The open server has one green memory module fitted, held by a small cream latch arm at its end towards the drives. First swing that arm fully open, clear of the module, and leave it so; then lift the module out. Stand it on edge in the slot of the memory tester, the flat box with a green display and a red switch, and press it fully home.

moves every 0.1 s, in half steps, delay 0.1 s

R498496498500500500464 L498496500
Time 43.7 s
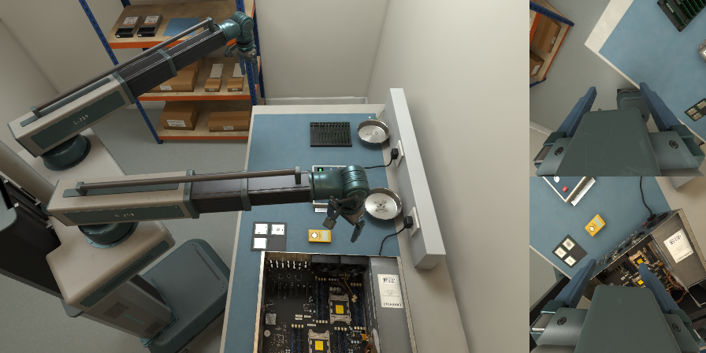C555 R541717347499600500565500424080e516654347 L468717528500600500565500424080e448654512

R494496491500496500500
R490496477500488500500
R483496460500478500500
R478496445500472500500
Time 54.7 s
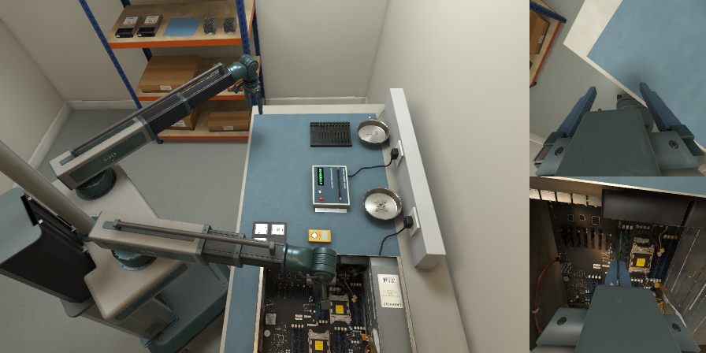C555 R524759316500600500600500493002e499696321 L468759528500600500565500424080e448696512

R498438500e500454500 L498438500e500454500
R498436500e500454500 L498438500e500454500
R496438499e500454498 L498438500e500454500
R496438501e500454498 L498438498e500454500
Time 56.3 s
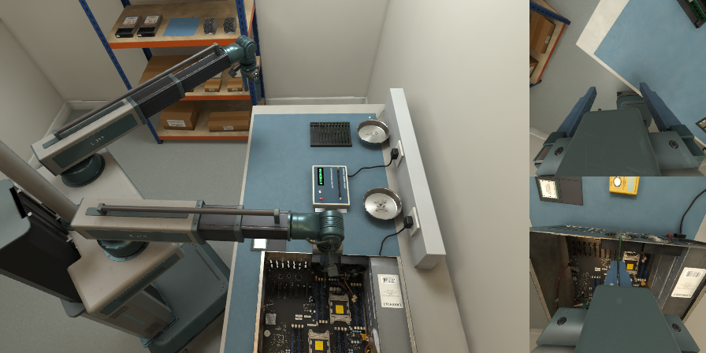C555 R530741337500600499600500493002e505678338 L468741528500600500565500424080e449678512

R529496607
R529496609
R529496609
R529496607
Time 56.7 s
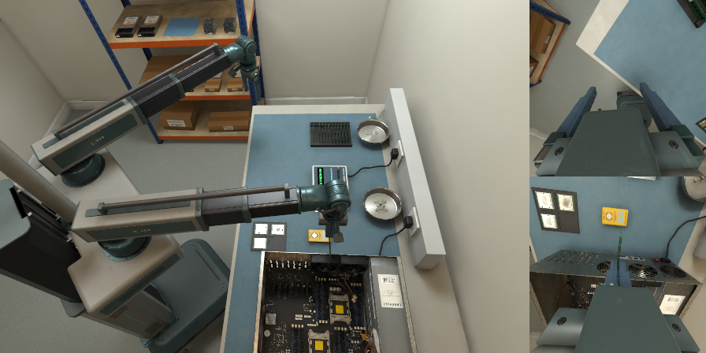C555 R537741359500600500600500493002e511678357 L468741528500600500565500424080e449678512

R530496604
R530496604
R529496607
R529496607
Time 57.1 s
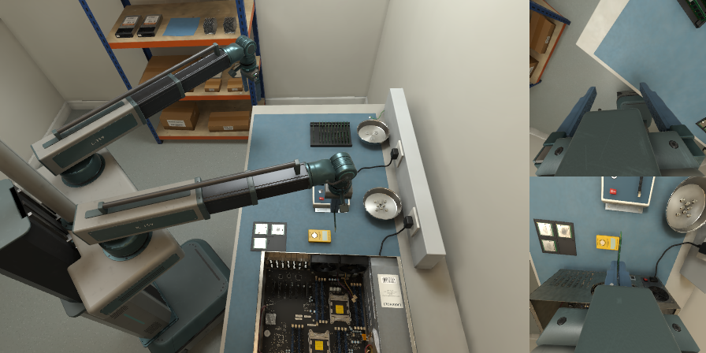C555 R543741381500600500600500493002e519678376 L468741528500600500565500424080e449678512

R529496607
R531496606
R531496606
R530496604
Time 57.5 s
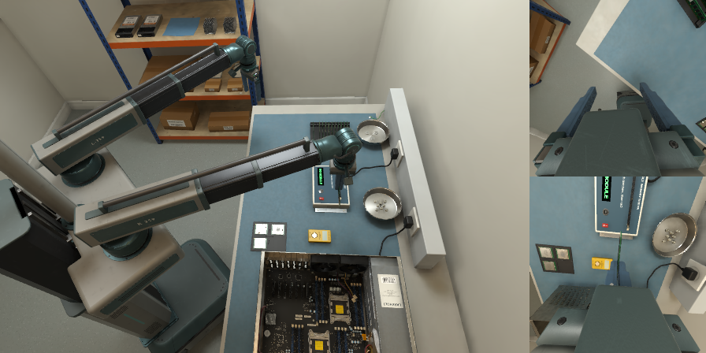C555 R550741404500600500600500493002e526678396 L468741528500600500565500424080e448678512

R528496605
R528496603
R524496591
R521496573
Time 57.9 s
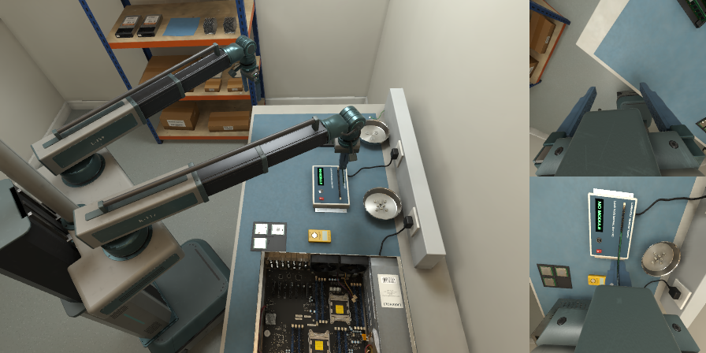C555 R556741425500600500600500493002e533678415 L468741528500600500565500424080e448678512

R513496551
R508496533
R503496516
R501496504500502500500
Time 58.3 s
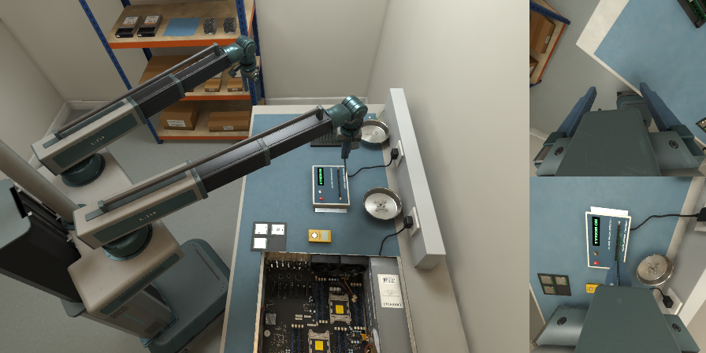C555 R558741433500600500600500493002e536678422 L468741528500600500565500424080e448678512

hold
hold
hold
R498502498e502508500 L498504498e500508502
R498514498e502520500 L498516498e500520500
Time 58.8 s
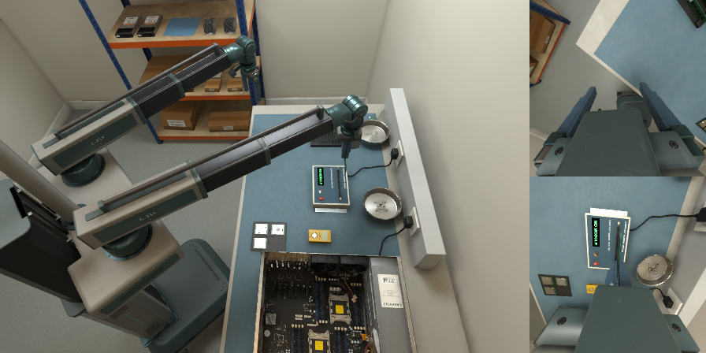C555 R558741433500600500600500492002e536678422 L468741528500600500565500424080e448678512

R498530498e502534502 L498530498e500534502
R498542500e502542502 L498542500e502542502
R498552500e502546502 L498552500e502546502
R498554500e502546502 L498556500e502546502
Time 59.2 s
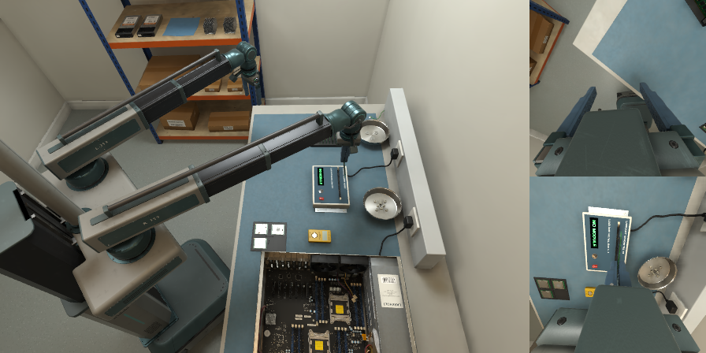C555 R558749433500600500600500492002e536686422 L468749528500600500565500424080e448686512

R498554498e502546500 L498556498e502546502
R498556498e502546500 L498556498e502546500
R498554498e502546500 L500554498e502546502
R500554500e502546502 L500554500e502546502
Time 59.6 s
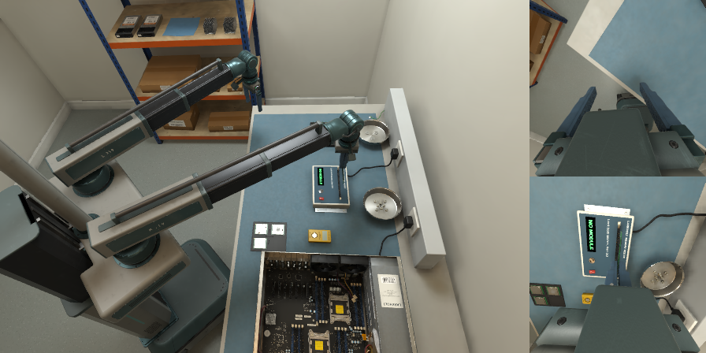C555 R558759433500600500600500492002e536696422 L468759528500600500565500424080e448696512

R500554500e502546502 L498554500e502546502
R498554500e502546502 L498554498e500546502
R498554498e500546500 L498554498e500546500
R498552498e502546500 L498552498e502546502
